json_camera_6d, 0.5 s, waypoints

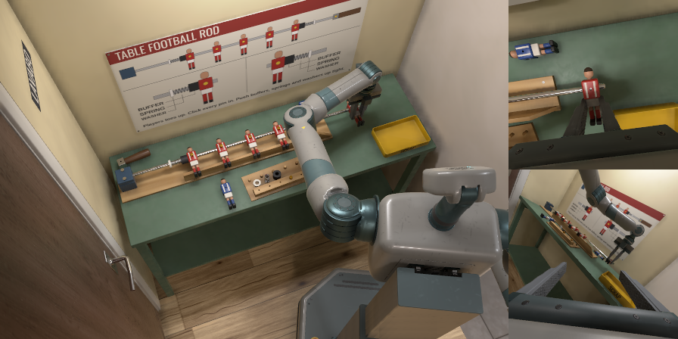R 608 92 1841, -73 -54 42, 55 -83 -11, 128. L 409 -220 2052, 0 47 88, 95 -29 16, 27. Base. Camera 1791, -1 -46 -89
{"right": {"position": [0.608, 0.092, 1.841], "rotation": [-0.409, -0.152, -0.900, 0.547, -0.830, -0.108], "gripper": 0.128}, "left": {"position": [0.409, -0.220, 2.052], "rotation": [-0.326, -0.833, 0.448, 0.945, -0.286, 0.156], "gripper": 0.027}, "base": [0.000, 0.000, 0.000]}

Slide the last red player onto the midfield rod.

{"right": {"position": [0.607, 0.092, 1.840], "rotation": [-0.410, -0.152, -0.899, 0.547, -0.830, -0.109], "gripper": 0.128}, "left": {"position": [0.265, -0.175, 2.029], "rotation": [-0.327, -0.829, 0.454, 0.945, -0.285, 0.160], "gripper": 0.000}, "base": [0.000, 0.000, 0.000]}
